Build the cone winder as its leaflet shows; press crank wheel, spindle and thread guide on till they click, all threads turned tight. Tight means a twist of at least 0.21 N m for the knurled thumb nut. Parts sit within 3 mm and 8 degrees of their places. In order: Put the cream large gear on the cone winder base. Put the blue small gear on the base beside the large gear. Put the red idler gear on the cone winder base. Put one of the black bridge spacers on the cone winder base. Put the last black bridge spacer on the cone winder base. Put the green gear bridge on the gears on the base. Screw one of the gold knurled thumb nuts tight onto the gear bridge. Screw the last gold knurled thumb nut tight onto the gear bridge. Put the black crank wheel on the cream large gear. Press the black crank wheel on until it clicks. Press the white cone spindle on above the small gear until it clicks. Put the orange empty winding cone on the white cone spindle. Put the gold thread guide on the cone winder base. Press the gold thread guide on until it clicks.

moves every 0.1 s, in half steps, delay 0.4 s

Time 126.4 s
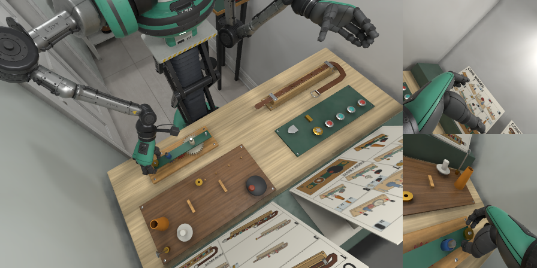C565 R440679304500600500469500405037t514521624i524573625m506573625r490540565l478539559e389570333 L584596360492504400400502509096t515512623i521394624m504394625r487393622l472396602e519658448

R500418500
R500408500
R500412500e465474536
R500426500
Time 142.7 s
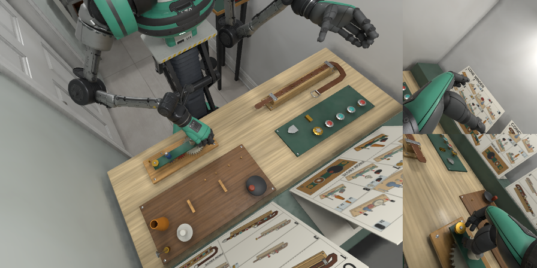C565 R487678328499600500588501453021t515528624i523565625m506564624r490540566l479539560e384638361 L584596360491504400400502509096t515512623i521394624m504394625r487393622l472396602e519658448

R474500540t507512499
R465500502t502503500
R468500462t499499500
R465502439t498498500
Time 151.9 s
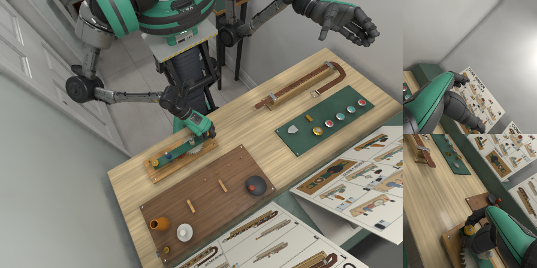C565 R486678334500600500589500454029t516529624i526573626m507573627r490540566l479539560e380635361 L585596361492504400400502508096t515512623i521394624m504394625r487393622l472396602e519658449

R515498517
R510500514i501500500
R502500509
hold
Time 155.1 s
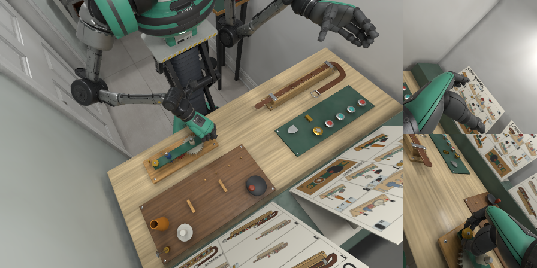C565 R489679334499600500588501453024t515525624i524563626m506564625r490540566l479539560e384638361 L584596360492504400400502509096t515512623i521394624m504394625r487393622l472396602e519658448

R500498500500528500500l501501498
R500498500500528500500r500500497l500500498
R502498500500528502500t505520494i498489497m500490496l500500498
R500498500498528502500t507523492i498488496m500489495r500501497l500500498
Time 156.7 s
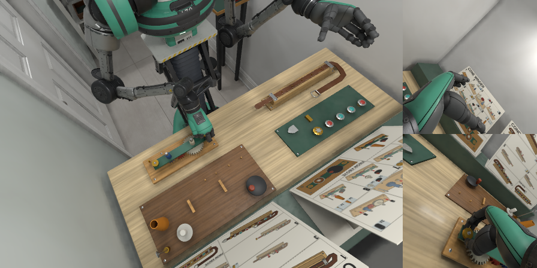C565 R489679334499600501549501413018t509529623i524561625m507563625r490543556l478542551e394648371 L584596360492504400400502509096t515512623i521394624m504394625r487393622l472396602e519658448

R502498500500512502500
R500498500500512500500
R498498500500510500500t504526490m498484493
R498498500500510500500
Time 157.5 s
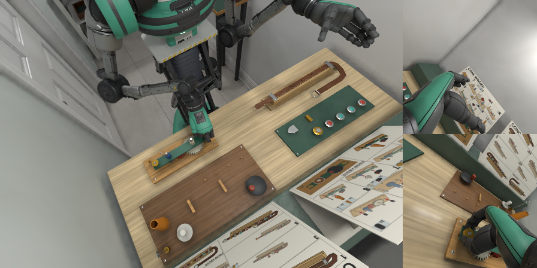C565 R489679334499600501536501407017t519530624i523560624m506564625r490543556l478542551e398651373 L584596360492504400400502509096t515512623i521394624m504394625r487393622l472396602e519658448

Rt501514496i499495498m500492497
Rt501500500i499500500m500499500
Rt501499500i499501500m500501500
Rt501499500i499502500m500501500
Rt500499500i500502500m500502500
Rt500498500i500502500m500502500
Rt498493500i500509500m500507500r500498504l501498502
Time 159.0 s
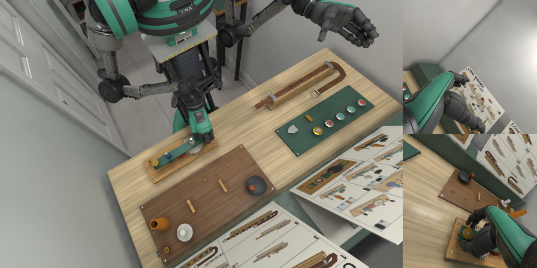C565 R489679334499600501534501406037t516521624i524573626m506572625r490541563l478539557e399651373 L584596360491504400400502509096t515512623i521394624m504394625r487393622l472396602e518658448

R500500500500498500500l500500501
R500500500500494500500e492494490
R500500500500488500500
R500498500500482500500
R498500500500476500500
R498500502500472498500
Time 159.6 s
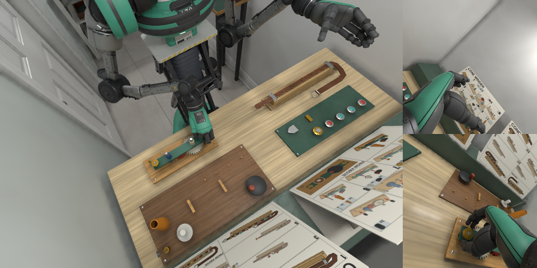C565 R489679334499600501535501406036t515522624i524572626m506572625r490541566l479539559e398651373 L584596360492504400400502509096t515512623i521394624m504394625r487393622l472396602e519658448

R498500502500468498500
R500498500500468500500
R500498498500468500500
R500500500502468498500
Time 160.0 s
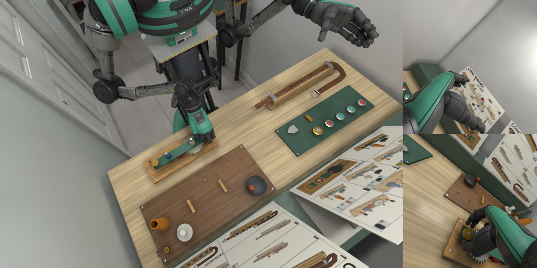C565 R489679334499600500548501412036t515522624i524572626m506572625r490541566l479539559e395649371 L584596360491504400400502509096t515512623i521394624m504394625r487393622l472396602e519658448

R498500500502468498500
R498500500500468498500
R498498500500470498500
R498498500500474500500
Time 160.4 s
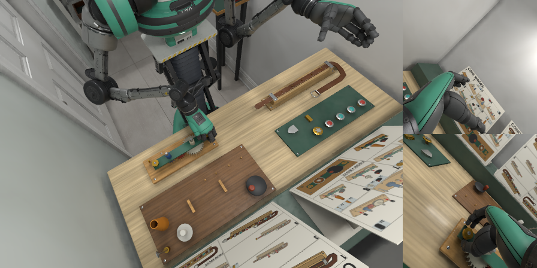C565 R489679334499600500568501427036t515522624i524572626m506572625r490541566l479539559e390645367 L584596360491504400400502509096t515512623i521394624m504394625r487393622l472396602e519658448

R500498500500478500500
R500500500500486498500
R500500500502492498500
hold
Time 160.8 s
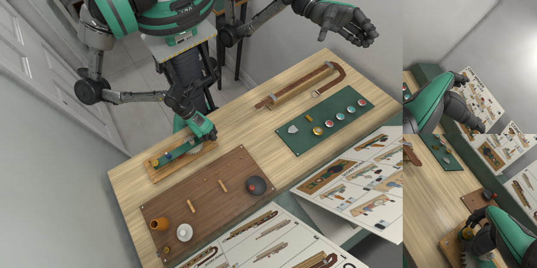C565 R488679334500600500583500444036t515522624i524572626m506572625r490541566l479539559e385640363 L584596360491504400400502509096t515512623i521394624m504394625r487393622l472396602e519658448

hold
R500500500
R500502500t500502500i500496500m500497500
Rt500505500i500494500m500495500
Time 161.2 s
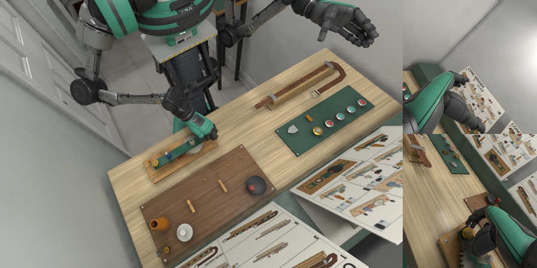C565 R489679334500600500588500452036t515522624i524572626m506572625r490541566l479539559e383638361 L584596360492504400400502509096t515512623i521394624m504394625r487393622l472396602e519658448

Ri500494500m500495500
Rt500504500i500494500m500494500
Rt500504500i500493499m500499499
Rt500501500i500493499m500500499
Rt500499500
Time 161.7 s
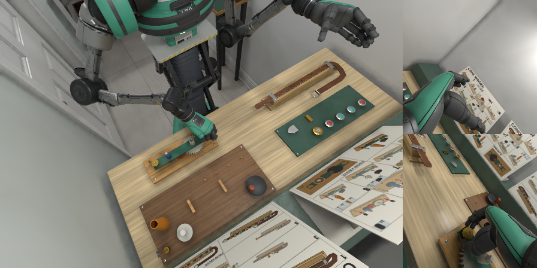C565 R489679334500600501588500452029t515525624i524568626m506569626r490541566l479539559e384638361 L584596360492504400400502509096t515512623i521394624m504394625r487393622l472396602e519658448

Rt501510497i499495498m500493498r500500499l500500499
R500500500t501518495i498491497m499490497r500500497l501500497
Rt501514497i498493498m500493498
R500498500498502500500t501516496i498492497m500494498r500500497l501501497
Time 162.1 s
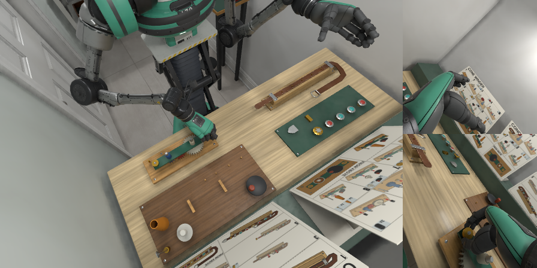C565 R489679334500600501588500452024t515527624i524563626m506568625r490541566l479539559e384638361 L584596360492504400400502509096t515512623i521394624m504394625r487393622l472396602e519658448

R500498500498512500500t502518494i498490496m500492497r500500497l501501497
R500500500500522500500t502520493i498489496m499491497
R500498498500526500500r500500497l500500498
R500498498500528502500t504521493m500490496l500500498
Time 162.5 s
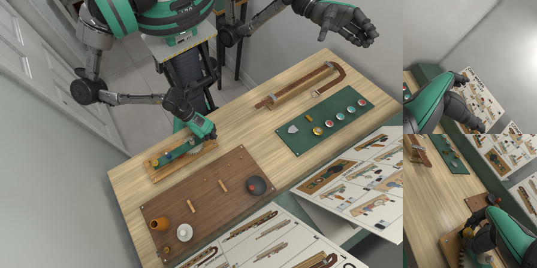C565 R489679334500600501588500452020t515529624i524562625m506565624r490541563l479539557e384638361 L584596360491504400400502509096t515512623i521394624m504394625r487393622l472396602e519658448

R500498498500530502500t506524492i498487496m500488496r500501497l500500498
R500498498500528500500t507526490i498486495m500487495r500501497l500501498
R500498498498528500500t508528489m499486494
R498498498498528500500t510528489r500501498l500501499
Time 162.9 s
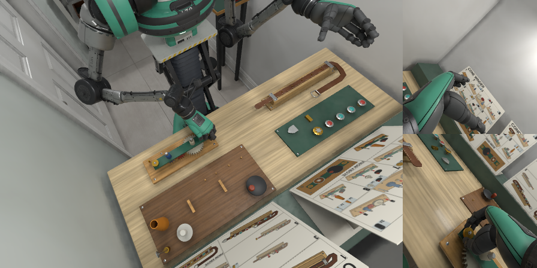C565 R489679334500600500579500439019t512530624i524562625m506565625r490541560l479540554e385640364 L584596361492504400400502509096t515512623i521394624m504394625r487393622l472396602e519658448

R500498498500522500500l500501499
R500498498500514502500
R498498498500512502500t513528489i496487495r500501499
R498498498500510500500
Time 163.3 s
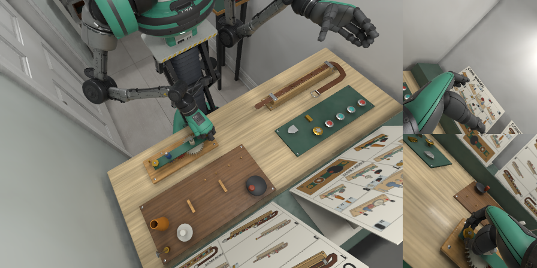C565 R489679334500600500565500424017t510530623i525560625m506564625r490541557l478541551e389644367 L584596361492504400400502509096t515512623i521394624m504394625r487393622l472396602e519658448

R498498498500510500500
R498498498500510500500t515528489
R498498498500512502500
R498498498500512502500
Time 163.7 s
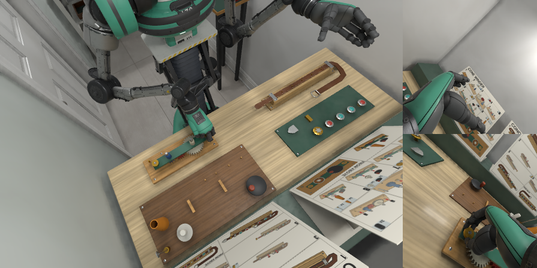C565 R489679334500600501557500418017t509530623i525560625m505565625r490543556l478542550e391647370 L584596360492504400400502509096t515512623i521394624m504394625r487393622l472396602e519658448

R498498498500512500500
R498498498500510500500t516528488i496486494
R500500500500500500500
hold
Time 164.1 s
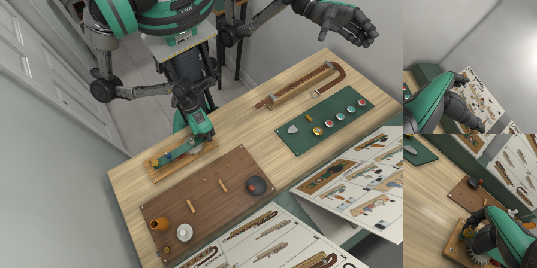C565 R489679334500600501551501414017t509530623i525560625m505565625r490543556l478542550e393648371 L584596361492504400400502509096t515512623i521394624m504394625r487393622l472396602e519658448

Rt517529488
hold
hold
Rt515528489
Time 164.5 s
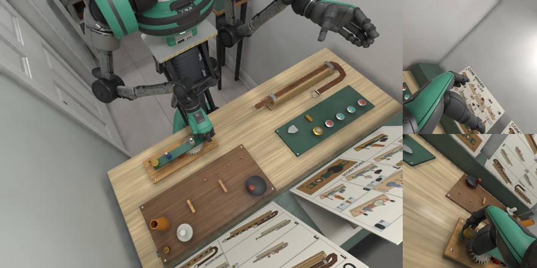C565 R489679334500600501549500413017t510530623i525560625m505565625r490543556l478542550e394649371 L584596360491504400400502509096t515512623i521394624m504394625r487393622l472396602e519658448

Rt509514497i498493498m500493498
Rt500499500i500501500m500499500
Rm500501500
R498500500t501499500i500502500m500502500
Rt501499500i500502500m500502500
Rt501498500i500503500m500503500
Rt503492500i500509500m500507500r500499502l500500503
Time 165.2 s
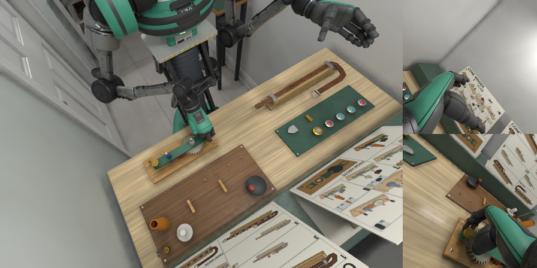C565 R489679334500600501549500413020t509528624i525561625m505566625r490543556l478542550e393648371 L584596360492504400400502509096t515512623i521394624m504394625r487393622l472396602e519658448

Rt504494501i499510500m501505500r500498506l500499503
Ri499506500m501502500r500499504l501498506
Rt502500500r500499507l500499503
Rl501498503
Rt501500500r500499504l501499503
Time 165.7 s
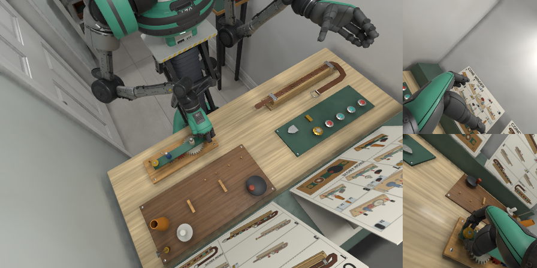C565 R489679334500600501549501413029t511525624i525566625m505570625r490543556l478542551e394648371 L584596360491504400400502509096t515512623i521394624m504394625r487393622l472396602e519658448

hold
Rr500500501
Rl500500501
R500494500i499500500
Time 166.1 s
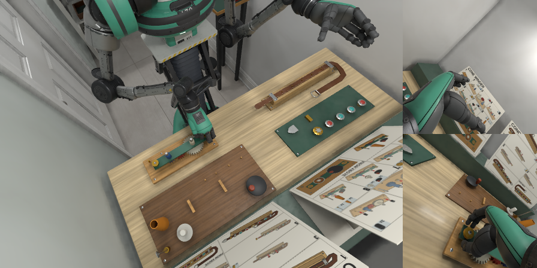C565 R489679334500600501549501413036t514522624i524573625m506572625r490541564l478540556e394648371 L584596360491504400400502509096t515512623i521394624m504394625r487393622l472396602e519658448

R500486500
R500478500
R500472500
R502472500
R502476500
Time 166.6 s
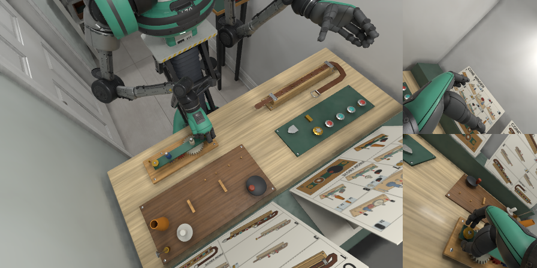C565 R489679334500600501549501413037t515521624i524573625m506572625r490540566l479539559e394648371 L584596360492504400400502509096t515512623i521394624m504394625r487393622l472396602e519658448

R500484500
hold
hold
hold
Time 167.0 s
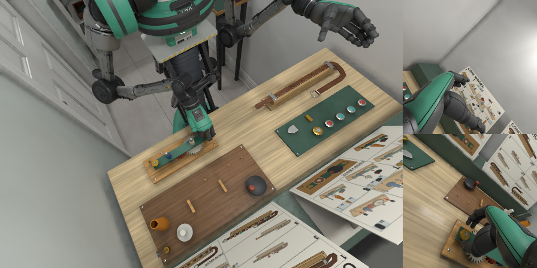C565 R489674334500600501549501413037t515521624i523573625m506572625r490540566l479539559e395648370 L584596360492504400400502509096t515512623i521394624m504394625r487393622l472396602e519658448

Rt500499501i500502501m500499500
Rt500491501i498511502m499490494
Rt500480501i495522501m499478477
Rt500472499i493527498m500474460
Rt501476497i494521496m500485462
Ri498511497m501495475
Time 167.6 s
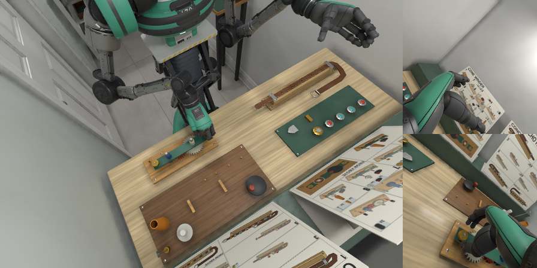C565 R489672334500600501549501413037t515521625i523573625m506572625r490540566l479539559e395648370 L584596360492504400400502509096t515512623i521394624m504394625r487393622l472396602e519658448

Ri498504499m501498492
Ri499501500m500499495
hold
hold
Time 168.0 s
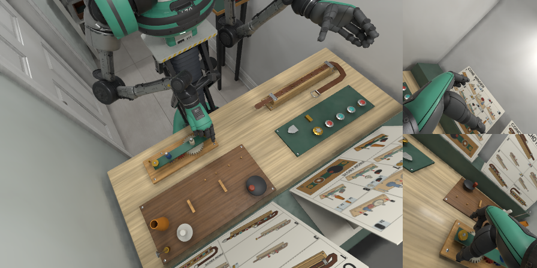C565 R489672334500600501549501413066t515493624i517602625m505544586r490540566l479539559e395648370 L584596360492504400400502509096t515512623i521394624m504394625r487393622l472396602e519658448

R503490494t500511502i500495502
R508480487500500498500t500517502i500489502
R517474473503502494500t500516501i500489501
R526474456503502492500t500512500i500488500
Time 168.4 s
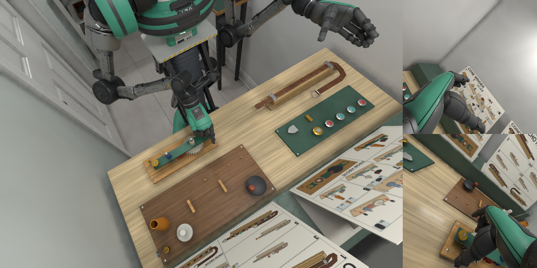C565 R489672334500600501549501413072t515488623i515606624m506543575r490540566l479539559e395648370 L584596360492504400400502509096t515512623i521394624m504394625r487393622l472396602e519658448

R540480438506502491500t500511500i500489500
R549486422506504487500t500514500i500488500
R553492412507504485500t500513500i500488500
R555498411505504485500i500489500
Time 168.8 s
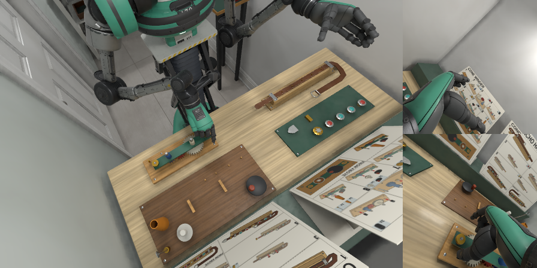C565 R491669331502600502548500412051t516503625i515595626m506543574r490540566l479539559e398648368 L584596360492504400400502509096t515512623i521394624m504394625r487393622l472396602e519658448

R555500409505506485500t500501500i500495500
R555500409505506483500t500501500i500495500e553480465
R556500407505506483500t500502499i500495499
R554500408505504483500t500513497i501485497m500500498r500500498l500501498
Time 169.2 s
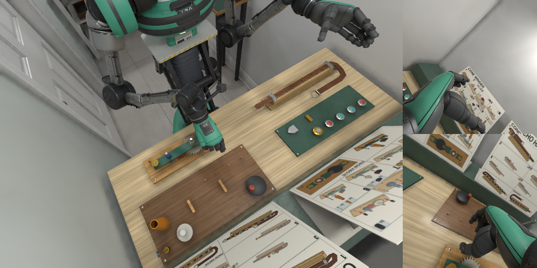C565 R501665316510599506547501412029t515518625i515580626m506543574r490540566l479539559e408648362 L584596360492504400400502509096t515512623i521394624m504394625r487393622l472396602e519658448

R550504414505504485500t500502500i500497500m500501500r499500500l500501500
R547510421505506487500t501510498i501491498m500500499r500500499l500500499
R536516437504504489500t500494501i499506501m500500502r500500501l500500501
R527520454501504492500l500500501
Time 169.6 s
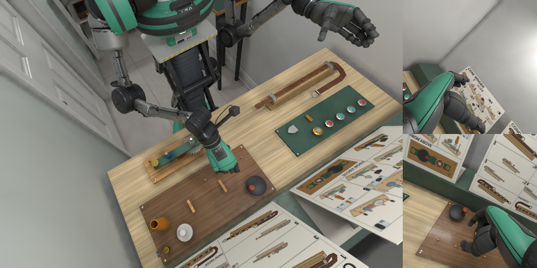C565 R513665297521597511544501410021t515522624i515573625m506543574r490540566l479539559e421644354 L584596360492504400400502508096t515512623i521394624m504394625r487393622l472396602e518658448

R513522474499502496500
R506518489498502498500
R501510496
hold
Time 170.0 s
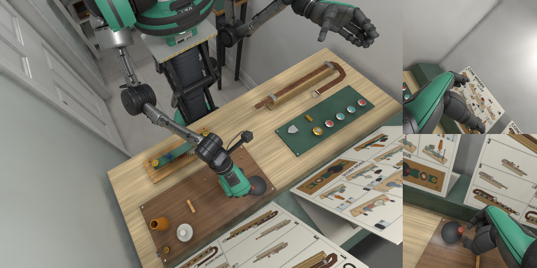C565 R524667281531594516542501409009t516530623i516564624m506543573r490540565l479539558e433637349 L584596360492504400400502508096t515512623i521394624m504394625r487393622l472396602e518658448

hold
hold
R502508502
R505518505
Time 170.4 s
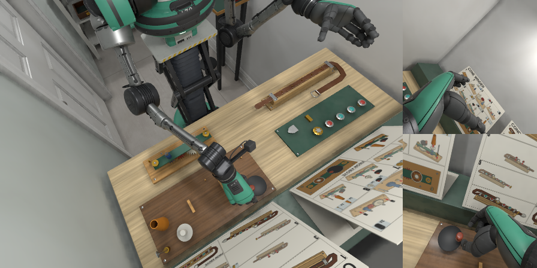C565 R526671278533593515541501409019t515523624i515571625m506543575r490540566l478539559e436636348 L584596360492504400400502509096t515512623i521394624m504394625r487393622l472396602e518658448

R508530510e496502501
R510536510498500498500e492500497
R509534506e498500500
R509528506t500502500i500499500e506502503
R507518505t500505500i500496500
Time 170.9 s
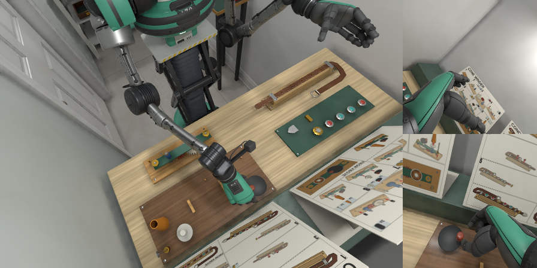C565 R527673278533593515541500409020t515522624i515571625m506543575r490540566l478539559e436636349 L584596360492504400400502509096t515512623i521394624m504394625r487393622l472396602e518658448

R504510503
Rt500504500i500496500
Rt500503500i500496500
Rt500503500i500496500
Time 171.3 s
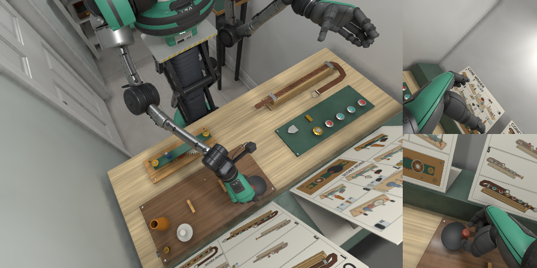C565 R529680279534593514541499409019t515523624i515571625m506543575r490540566l478539559e436636349 L584596360492504400400502509096t515512623i521394624m504394625r487393622l472396602e518658448

Rt500503500i500496500
Rt500503500i500496500
Rt499499500i500496500
Rt500508498i501491497m500500499r500500499
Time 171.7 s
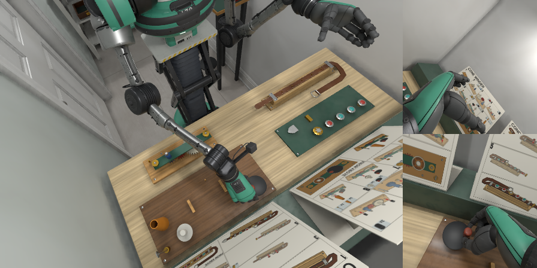C565 R529681280534593514541499409012t516528624i516566625m506543575r490540566l478539559e436637349 L584596360492504400400502509096t515512623i521394624m504394625r487393622l472396602e519658448

Rt502519494i503482493m500500497r500500497l501500497
Rt503528489i504476489
Rm500500497r500500497
R500496500t503527489i501475489m500500497r500500497l500500498
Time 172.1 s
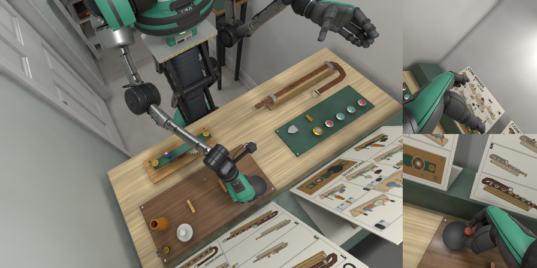C565 R529681280534593514541499409009t515529624i516562626m506543574r490540566l478539559e436637349 L584596360492504400400502509096t515512623i521394624m504394625r487393622l472396602e519658448

R500488502t506525490m500500497l500500498
R498476502t509525490i496475488m500500497r500500497l500501498
R495456503
R491438506t509526490i503475489m500500497r500501497l500501498
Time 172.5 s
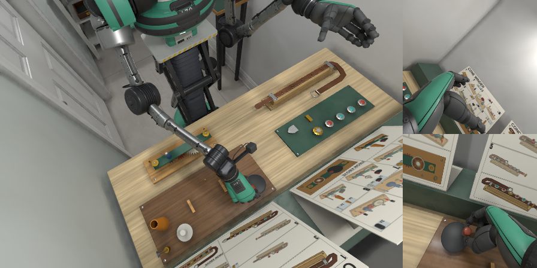C565 R529681280534593514541499409003t512533623i526559625m506543571r490540562l479539556e436637349 L584596360492504400400502509096t515512623i521394624m504394625r487393622l472396602e519658448

R479430516
R463432526t504527489m500500497r500501498l500501498
R448440537502498500500
R437448545
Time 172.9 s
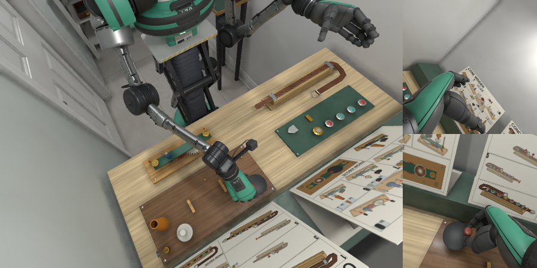C565 R529674280534593514540499409006t516532624i516561625m506543568r490540559l479540554e435636348 L584596360491504400400502509096t515512623i521394624m504394625r487393622l472396602e519658448

R427460552500498500500m500501498r499501499l500500499
R423470555500496500500
R420484557
R420492558
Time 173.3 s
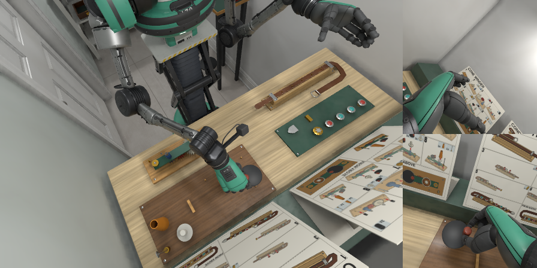C565 R520661286534593514541499409006t518532624i517561625m506543564r490541557l478541552e427638348 L584596360491504400400502509096t515512623i521394624m504394625r487393622l472396602e519658448

R418498558502498500500
R418498558502496500500
R418500558
R418500558
